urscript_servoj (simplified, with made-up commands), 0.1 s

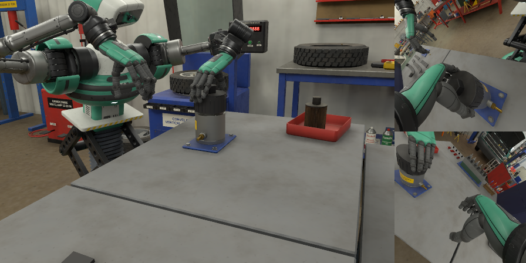R joints 116 64 -80 108 -86 73 -165, 532 -202 205, 1 1 -100, 85 52 1, 70, tips 15 4 125, 21 89 126, 4 90 125, -12 90 122, -28 91 108. L joints 115 38 -91 81 132 -79 -60, 527 77 153, -1 -1 -100, 22 97 -1, 96, tips 18 14 121, 23 -104 124, 5 -100 126, -12 -96 122, -28 -94 107. Torso joints 180. Base. Camera 1255 -670 369, -69 66 -30, 69 72 -2
right: servoj([2.0199, 1.1248, -1.3931, 1.8826, -1.5029, 1.2751, -2.8844])
right: rq_move(70)
right: set_thumb([0.015, 0.004, 0.125])
right: set_index([0.021, 0.089, 0.126])
right: set_middle([0.004, 0.090, 0.125])
right: set_ring([-0.012, 0.090, 0.122])
right: set_little([-0.028, 0.091, 0.108])
left: servoj([2.0011, 0.6707, -1.5922, 1.4162, 2.2991, -1.3788, -1.0550])
left: rq_move(0)
left: set_thumb([0.018, 0.014, 0.121])
left: set_index([0.023, -0.104, 0.124])
left: set_middle([0.005, -0.100, 0.126])
left: set_ring([-0.012, -0.096, 0.122])
left: set_little([-0.028, -0.094, 0.107])
set_torso([0.180])
set_base([0.000, 0.000, 0.0000])

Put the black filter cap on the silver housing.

right: set_middle([0.004, 0.089, 0.125])
right: set_little([-0.027, 0.091, 0.109])
left: servoj([2.0168, 0.6815, -1.6006, 1.4275, 2.3038, -1.3684, -1.0404])
left: set_thumb([0.017, 0.022, 0.117])
left: set_index([0.021, -0.113, 0.119])
left: set_middle([0.005, -0.111, 0.123])
left: set_ring([-0.012, -0.106, 0.120])
left: set_little([-0.029, -0.104, 0.102])
set_base([0.000, 0.000, 0.0002])
